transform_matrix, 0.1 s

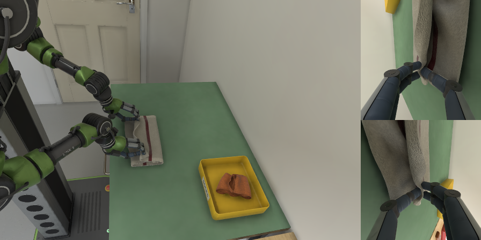R 337 -77 897, 82 8 -57, 57 5 82, 0, tips 0 -7 144, 12 9 146, -12 9 147. L 331 123 898, 83 -14 -54, -54 7 -84, 0, tips 0 9 144, 12 -7 148, -12 -7 147. Base. Camera 290 -653 1664, 23 68 -70, 97 -21 12
right matrix: -0.093 0.567 0.819 0.337 0.996 0.054 0.076 -0.077 -0.001 0.822 -0.569 0.897; gripper: 0.000; thumb: 0.000 -0.007 0.144; index: 0.012 0.009 0.146; middle: -0.012 0.009 0.147
left matrix: -0.158 -0.537 0.829 0.331 -0.987 0.070 -0.142 0.123 0.018 -0.841 -0.541 0.898; gripper: 0.000; thumb: 0.000 0.009 0.144; index: 0.012 -0.007 0.148; middle: -0.012 -0.007 0.147
base: 0.000 0.000 0.000

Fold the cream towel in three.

right matrix: -0.101 0.561 0.822 0.335 0.995 0.055 0.085 -0.078 0.002 0.826 -0.564 0.893; thumb: 0.000 0.022 0.125; index: 0.012 -0.014 0.134; middle: -0.012 -0.018 0.133
left matrix: -0.163 -0.530 0.832 0.328 -0.986 0.070 -0.149 0.123 0.021 -0.845 -0.534 0.894; thumb: 0.000 -0.021 0.125; index: 0.012 0.021 0.132; middle: -0.012 0.017 0.133
